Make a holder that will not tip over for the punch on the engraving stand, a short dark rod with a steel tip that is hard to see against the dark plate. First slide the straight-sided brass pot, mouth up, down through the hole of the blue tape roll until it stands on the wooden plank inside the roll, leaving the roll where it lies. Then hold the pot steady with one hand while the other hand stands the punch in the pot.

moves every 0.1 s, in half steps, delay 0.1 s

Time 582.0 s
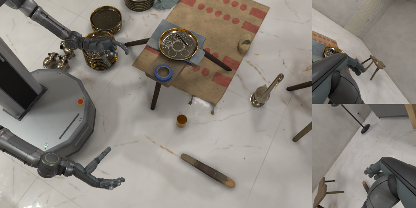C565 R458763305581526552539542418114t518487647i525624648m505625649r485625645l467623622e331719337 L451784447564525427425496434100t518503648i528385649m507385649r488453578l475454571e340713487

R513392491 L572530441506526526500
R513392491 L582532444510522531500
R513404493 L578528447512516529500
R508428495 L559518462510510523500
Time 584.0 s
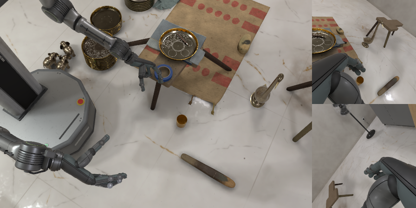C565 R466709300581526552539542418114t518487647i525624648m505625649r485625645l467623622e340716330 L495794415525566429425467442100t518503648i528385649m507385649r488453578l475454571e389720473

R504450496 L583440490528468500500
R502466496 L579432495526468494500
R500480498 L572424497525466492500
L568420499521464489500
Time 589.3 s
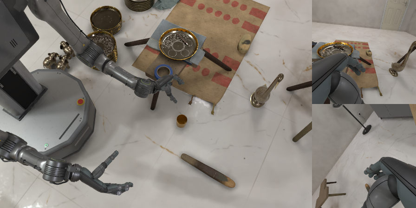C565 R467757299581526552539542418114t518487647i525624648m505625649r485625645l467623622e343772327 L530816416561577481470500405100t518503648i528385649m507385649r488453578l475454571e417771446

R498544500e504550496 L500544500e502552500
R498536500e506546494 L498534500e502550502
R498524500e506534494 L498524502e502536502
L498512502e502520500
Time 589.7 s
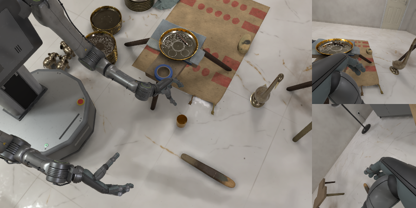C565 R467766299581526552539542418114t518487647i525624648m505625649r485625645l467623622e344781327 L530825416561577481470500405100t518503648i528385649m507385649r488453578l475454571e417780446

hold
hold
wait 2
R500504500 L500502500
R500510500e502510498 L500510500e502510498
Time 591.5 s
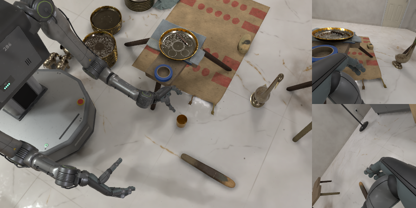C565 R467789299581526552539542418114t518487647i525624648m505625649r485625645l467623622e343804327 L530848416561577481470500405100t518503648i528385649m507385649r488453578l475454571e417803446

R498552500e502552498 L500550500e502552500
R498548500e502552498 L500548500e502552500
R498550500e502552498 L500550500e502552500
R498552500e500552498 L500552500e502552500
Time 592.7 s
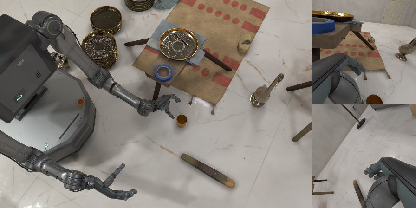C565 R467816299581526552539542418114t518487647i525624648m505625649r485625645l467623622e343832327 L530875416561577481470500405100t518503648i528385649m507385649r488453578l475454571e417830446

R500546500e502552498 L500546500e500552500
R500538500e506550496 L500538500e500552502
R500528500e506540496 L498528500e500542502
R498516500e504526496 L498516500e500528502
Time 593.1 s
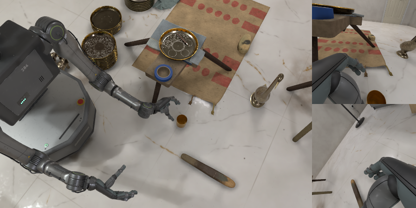C565 R467825299581526552539542418114t518487647i525624648m505625649r485625645l467623622e344841327 L530884416561577481470500405100t518503648i528385649m507385649r488453578l475454571e417840446

hold
hold
L500500500
hold
hold
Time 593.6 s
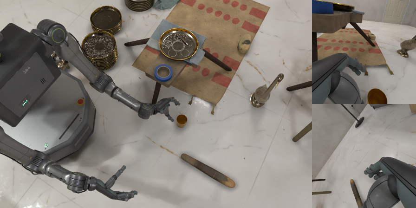C565 R467828299581526552539542418114t518487647i525624648m505625649r485625645l467623622e344844326 L530887416561577481470500405100t518503648i528385649m507385649r488453578l475454571e417843446

hold
L504508500500504500500
L508520501500508500500
L516542501500516500500
L524560500498522500500
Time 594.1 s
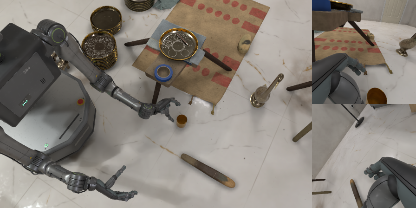C565 R467828299581526552539542418114t518487647i525624648m505625649r485625645l467623622e344844326 L531889416561577479467500406100t518503648i528385649m507385649r488453578l475454571e417843446

L530576498498526500500
L534580494498524500500
L537576491500520500500
L537568485500514500500t500498500i500501500m500502500
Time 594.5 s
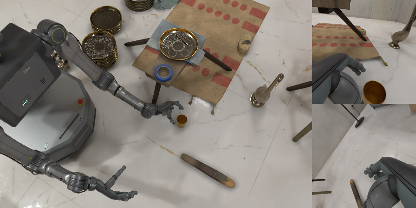C565 R467828299581526552539542418114t518487647i525624648m505625649r485625645l467623622e344844326 L536902415557577470454500411100t518503648i528385649m507385649r488453578l475454571e420842448

L533556482t500495500i500505500m500505500
L529542484m500505500
L521526487t500495500i500505500m500505500
L513514493t500495500i500505500m500505500
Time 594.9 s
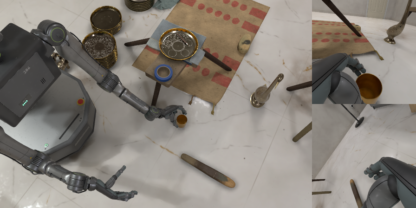C565 R467828299581526552539542418114t518487647i525624648m505625649r485625645l467623622e344844326 L542912412556576468450500413091t518498648i528390649m507390649r488453578l475454571e429837443

L506504496500500500500t500497500i500501500m500502500
Lt500491500i500504500m500504500r500499498l500499498
Lt499500500i501500500m500501500r500500501l500499500
Lt500495500i500503500m500503500r500500499l500500499
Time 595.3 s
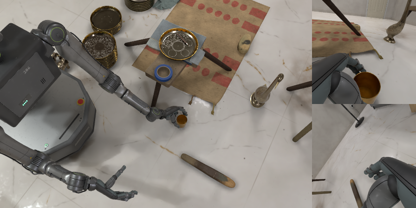C565 R467828299581526552539542418114t518487647i525624648m505625649r485625645l467623622e344844326 L543913411556577468450500413080t518492648i528394649m507394649r488452577l475453570e433834440

Lt499500500i500501500m500501500r500500501l500501501
Lt500496500i500505500m500505500
Lt500496500i500505500m500505500r500500501
Li500505500m500505500
Lt500496500i500505500m500505500
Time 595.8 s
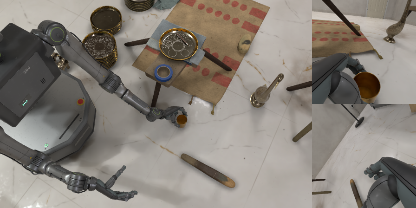C565 R467828299581526552539542418114t518487647i525624648m505625649r485625645l467623622e344844326 L543913411556577468450500413073t518489648i528398649m507399649r488452578l474454571e433834440

Lt500496500i500505500m500505500
Li500505500m500505500
Li500501500m500501500
Lt500490499i500504500m500504499r500499498l501499498
Lt501482498i499507499m500507498r500500496l501499497
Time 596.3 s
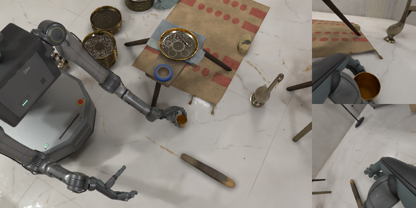C565 R467828299581526552539542418114t518487647i525624648m505625649r485625645l467623622e344844326 L543913411556577468450500413067t518487648i528403649m507403649r488452578l474454571e433834440

Lt501481498i499508499m500509498
Lt501480497i499510499m500511498r500500497l501499497
Lr500500497l501499497
Lr500500497
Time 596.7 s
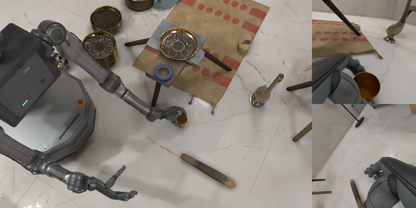C565 R467828299581526552539542418114t518487647i525624648m505625649r485625645l467623622e344844326 L543913411556577468450500413064t518485648i528403649m507403649r488452574l475453567e433834440

Li499510499r500499497l500500497
Lr500499497
Lr500499497l500500497
hold
Lr500499497l500499498
hold
L500494500
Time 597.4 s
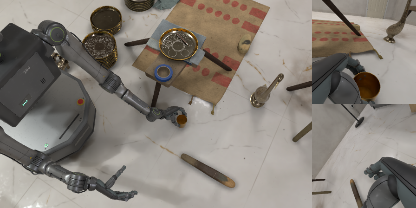C565 R467828299581526552539542418114t518487647i525624648m505625649r485625645l467623622e344844326 L543913411556577468450500413064t518485648i528404649m507403649r489451569l474452562e433834440

Lr499498499l500499499
hold
hold
L500492502
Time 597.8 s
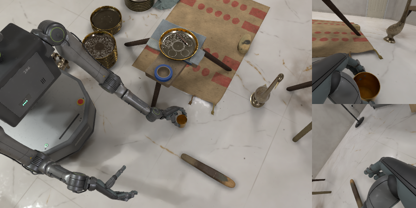C565 R467828299581526552539542418114t518487647i525624648m505625649r485625645l467623622e344844326 L543913411556577468450500413064t518485648i528404649m507403649r488449567l474451561e433834440

L498486502
L498474502
L496464500
L494446500500502498500
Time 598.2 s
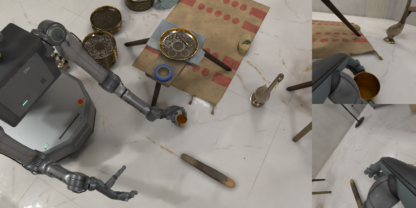C565 R467828299581526552539542418114t518487647i525624648m505625649r485625645l467623622e344844326 L543911412556577468450500413064t518485648i528404649m507403649r488449567l474450561e432835441

L492430499500504498500
L488412499500506498500
L486398499500508500500
L482388499500510500500
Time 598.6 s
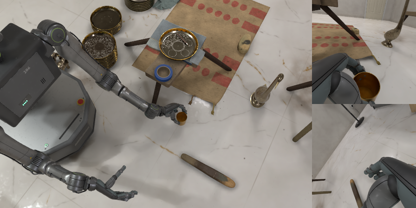C565 R467828299581526552539542418114t518487647i525624648m505625649r485625645l467623622e344844326 L542899411555576467448500414064t518485648i528404649m507403649r488449567l474450561e427839446

L480380499500510500500
L478378496500510500500
L476376496500510498500
L478376496500512498500
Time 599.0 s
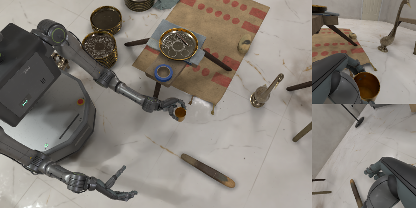C565 R467828299581526552539542418114t518487647i525624648m505625649r485625645l467623622e344844326 L538880411553577464444500417064t518485648i528404649m507403649r488449567l474450561e422842453

L476376496500512498500
L478376496500512500500
L478376496498512500500
L478376496498512500500
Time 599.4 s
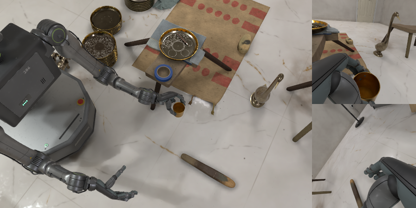C565 R467828299581526552539542418114t518487647i525624648m505625649r485625645l467623622e344844326 L534862410551577461439501421064t518485648i528404649m507403649r488449567l474450561e421842457

L478376498500512500500
L476378500500510500500
L477382510500510500500
L474396524500512500500
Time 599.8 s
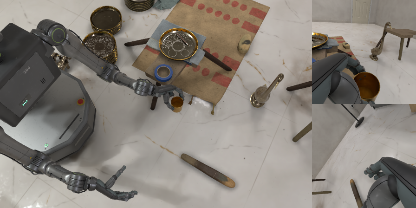C565 R467828299581526552539542418114t518487647i525624648m505625649r485625645l467623622e344844326 L530839410548576457433500425064t518485648i528404649m507403649r488449567l474450561e427839461

L473410542500512500500
L470432562500512500500
L468450580500512500500
L469468598500512500500
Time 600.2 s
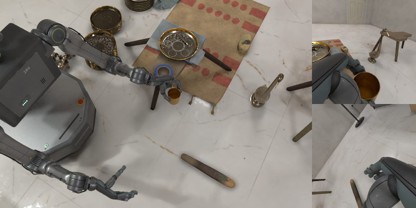C565 R467828299581526552539542418114t518487647i525624648m505625649r485625645l467623622e344844326 L525825416546576454429500430064t518485648i528404649m507403649r488449567l474450561e433835471

L468482610500512500500
L466490616500510500500
L466494618500510500500
L466496618500510500500
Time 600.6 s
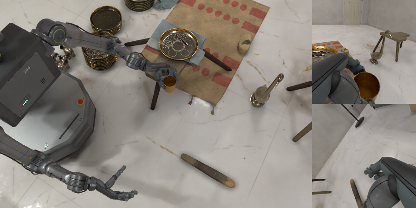C565 R467828299581526552539542418114t518487647i525624648m505625649r485625645l467623622e344844326 L519822433543576452424501435064t518485648i528404649m507403649r488449567l474450561e432826500

L466498614500512500500
L469500604500510502500
L472502590500508502500t502480497
L479502571500506500500
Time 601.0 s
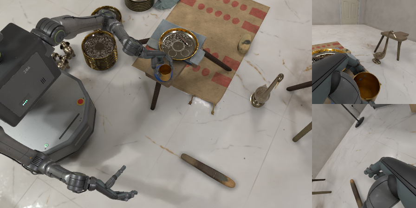C565 R467828299581526552539542418114t518487647i525624648m505625649r485625645l467623622e344844326 L513822454539576449420500440064t518485648i528404649m507403649r488449567l474450561e425806532

L484504555500506500500
L490502535
L492502522
hold
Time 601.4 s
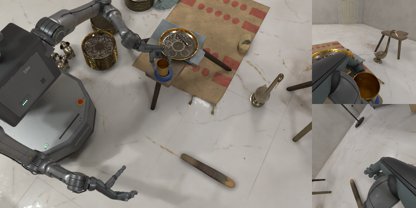C565 R467828299581526552539542418114t518487647i525624648m505625649r485625645l467623622e344844326 L510823463537576447418500442064t518485648i528404649m507403649r488449567l474450561e420789546

hold
L500498500
hold
hold
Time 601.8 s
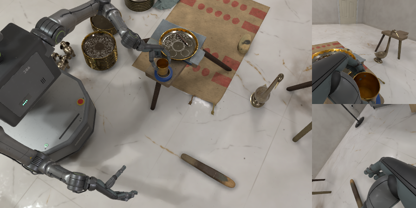C565 R467828299581526552539542418114t518487647i525624648m505625649r485625645l467623622e344844326 L510824464537577447418500442064t518485648i528404649m507403649r488449567l474450561e419788547

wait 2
L500496500
L502500498
L504504496
L506508496
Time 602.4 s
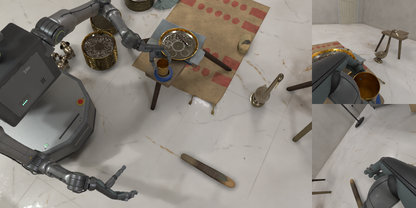C565 R467828299581526552539542418114t518487647i525624648m505625649r485625645l467623622e344844326 L510824464537577447418500442064t518485648i528404649m507403649r488449567l474450561e419788547

L506508496
L504510498
L502510498
L500510500
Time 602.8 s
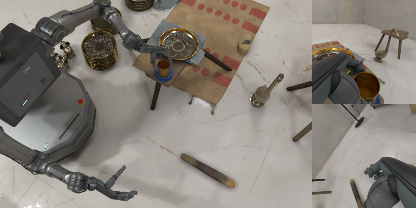C565 R467828299581526552539542418114t518487647i525624648m505625649r485625645l467623622e344844326 L511826463537576447418500442064t518485648i528404649m507403649r488449567l474450561e419792545

L500510500
L498510500
L498510500
L498510500
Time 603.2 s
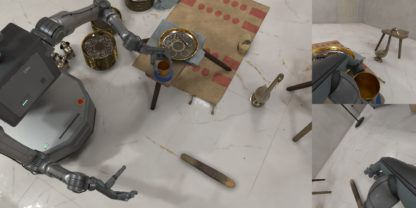C565 R467828299581526552539542418114t518487647i525624648m505625649r485625645l467623622e344844326 L512829463537577447418500442064t518485648i528404649m507403649r488449567l474450561e417795544

L498510500
L498510500
L498510500
L500510502
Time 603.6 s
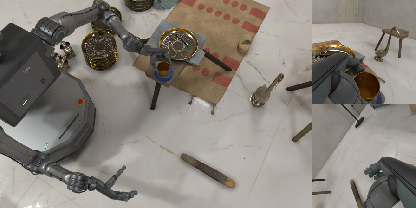C565 R467828299581526552539542418114t518487647i525624648m505625649r485625645l467623622e344844326 L512831463537577447418500443064t518485648i528404649m507403649r488449567l474450561e416798543

L500512502
L498512500
L498510500
L498508500
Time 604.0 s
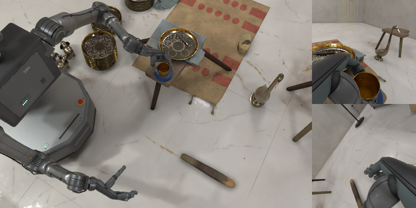C565 R467828299581526552539542418114t518487647i525624648m505625649r485625645l467623622e344844326 L512834463537577447418500442064t518485648i528404649m507403649r488449567l474450561e415801542

L500506500
L498496500
hold
hold
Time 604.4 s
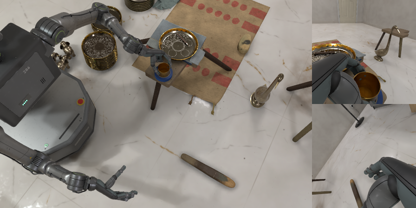C565 R467828299581526552539542418114t518487647i525624648m505625649r485625645l467623622e344844326 L512834463537577447418500443064t519485648i528404649m508404649r488449567l474450561e414802541

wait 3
L500498500t500482499i499509500m500509499
Lt500492500i500504500m500504500
Lt500500499i500499500m500499500
Lt500500499
Lt500500499i500499500
Lt500500501i500499500m500499500
Lt500501501i500498500m500498500
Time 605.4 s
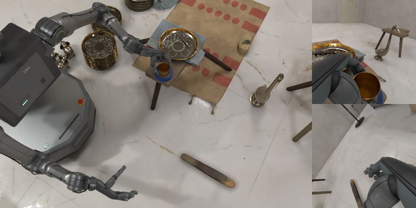C565 R467828299581526552539542418114t518487647i525624648m505625649r485625645l467623622e344844326 L512834463537577447418500442067t519487647i528403649m507402649r488449567l474450561e414801541

Lt500505501i500495500m500494500r500501502l500501502
Lt500508500i500492500m500491500r500500504
Lt499509500i500491500m500491500r500501504l501502506
Lt499506500r500504505l501501503
Lr500503505l502503504
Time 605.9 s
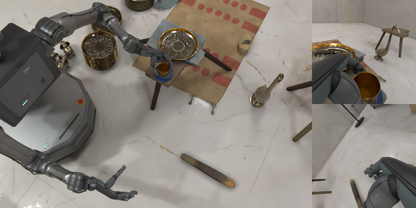C565 R467828299581526552539542418114t518487647i525624648m505625649r485625645l467623622e344844326 L512834463537577447418500442083t519495648i529394649m508394649r488450570l474452563e414801541

Lr500502504l501502504
L498488502
L496474506t500499500r500500503
L491452509l500499502
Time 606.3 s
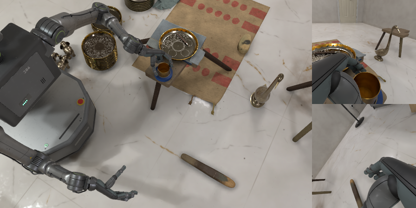C565 R467828299581526552539542418114t518487647i525624648m505625649r485625645l467623622e344844326 L512834463537576447418500442089t518498648i529392649m508391649r488453575l475454569e414801542

L489432515
L487428515r500499502
L489438513r500499501
L491460507
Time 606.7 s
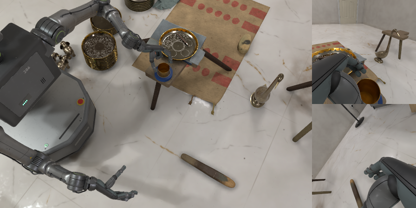C565 R467828299581526552539542418114t518487647i525624648m505625649r485625645l467623622e344844326 L510825465537576447418500442088t518497648i529392649m508391649r488453578l474454570e418787548

hold
hold
hold
hold
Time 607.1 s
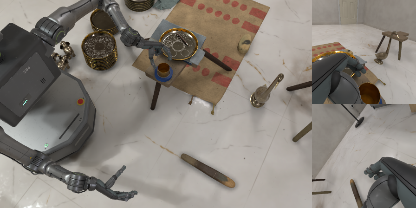C565 R467828299581526552539542418114t518487647i525624648m505625649r485625645l467623622e344844326 L509820466537577447418500442088t518497648i529392649m508391649r488452578l474454571e420778551

hold
hold
hold
L498498502
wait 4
Lt500502500i498496500m499510498
Lt500508500i495491500m498532487
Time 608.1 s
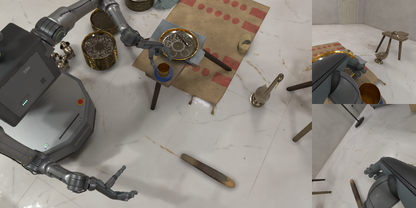C565 R467828299581526552539542418114t518487647i525624648m505625649r485625645l467623622e344844326 L509820467537577447418500442088t518497648i529392649m508391649r488452578l474454571e420778551

Lt500513500i493488500m499553459
Lt500512499i492489499m501544450
Lt500508499m502523460
Lm501506482
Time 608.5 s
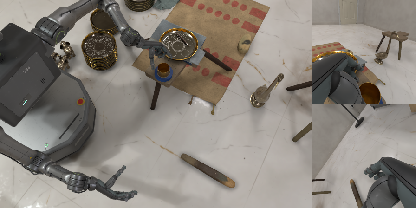C565 R467828299581526552539542418114t518487647i525624648m505625649r485625645l467623622e344844326 L509820467537577447418500442081t518509648i521378649m506443612r488452578l474454571e420778551

Li499498499m500502492
Lm500500494
hold
hold
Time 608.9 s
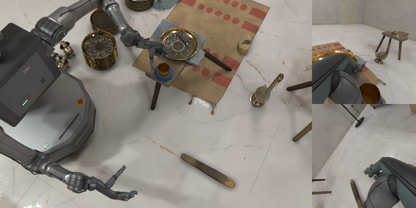C565 R467828299581526552539542418114t518487647i525624648m505625649r485625645l467623622e344844326 L509820467537577447418500442081t518513647i518379649m507448590r488452578l474454571e420778551

Lm500500499
Lt500495501i499501500
L502498504502500502500t500492501i499504500
L507498513504500502500t500489501i500507500
L518502527508500507500t500489500i500507499
L527504542511498509500t500489500i500506499
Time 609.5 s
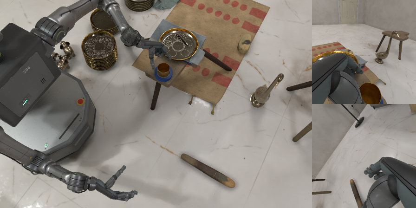C565 R467828299581526552539542418114t518487647i525624648m505625649r485625645l467623622e344844326 L509820467537577448418500442072t518506648i518385650m507448588r488452578l474454571e420777551

L540508563517498513500t500490500i500506499
L549510578523498516500t500491499i500507500
L558512590527498518500t500490493i500510496
L563514597529498518500t500489486i500511490
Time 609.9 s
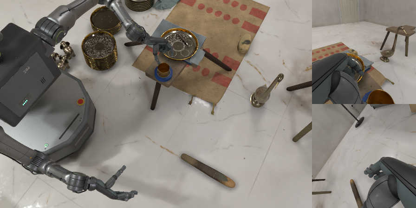C565 R467828299581526552539542418114t518487647i525624648m505625649r485625645l467623622e344844326 L516822477531584455419499442053t518492648i518395649m507448588r488452578l474454571e423769552

L565514601529498520500t501490483i501510485
L565514601529498520500i502509484
L563516601529498520500t501494493i501509490
L563518599529498518500t501493497i501509496
